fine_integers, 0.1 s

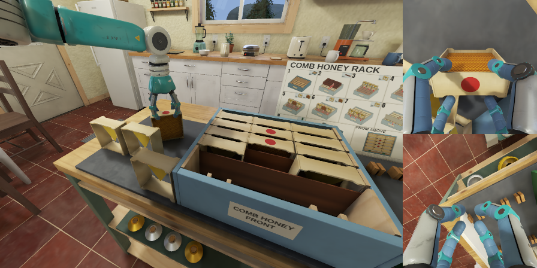R 316 -424 213, 2 -2 -100, 92 38 1, 22, tips 0 -18 123, 18 0 123, 0 18 123, -18 0 123. L 520 384 124, -1 0 -100, 100 1 -1, 68, tips 0 41 123, 41 0 123, 0 -41 123, -41 0 124. Base. Head 28 34. Camera 154 42 360, 73 39 -56, 48 -88 0
31646,-42369,21283,17322,25901,-103,2224,0,-1774,12322,1796,0,12291,0,1790,12324,-1804,0,12346,51990,38427,12366,-22070,-22321,108,6820,0,4070,12308,4081,0,12334,0,-4090,12309,-4099,0,12351,0,0,0,4964,5993

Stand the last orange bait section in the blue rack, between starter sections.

31649,-42372,21282,17325,25905,-109,2206,0,-1846,12281,1862,0,12276,0,1781,12328,-1795,0,12354,51956,38484,12346,-22075,-22320,101,6744,0,3882,12309,3899,0,12335,0,-3895,12305,-3867,0,12353,-10,2,-1,4972,5993
